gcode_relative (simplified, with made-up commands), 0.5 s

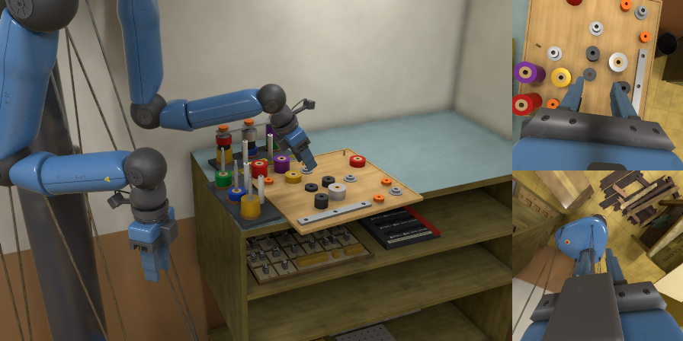R 239 -239 124, 0 0 -100, -15 -99 0, 30. L 463 314 115, 38 28 -88, 59 -81 -1, 49. Base. Camera 623 -1094 808, -19 87 -46, 98 20 -1

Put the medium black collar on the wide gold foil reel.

T2 G91 G1 X50.7 Y58.3 Z-39.6 A-0.1 B0.1 C-1.8 S49.4
